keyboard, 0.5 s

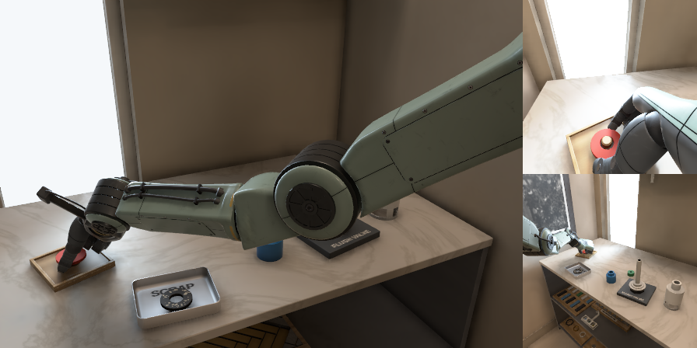R -363 521 775, -57 82 4, 6 0 100, 31, tips 19 20 148, 19 89 150, 8 51 86, -13 49 76. Base. Camera 550, 0 41 91, 100 -1 0

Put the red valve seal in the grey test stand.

> d3 r28 w1 x15 thumb 0 1 0 index 0 -1 0 middle 0 0 -6 ring 0 1 -5
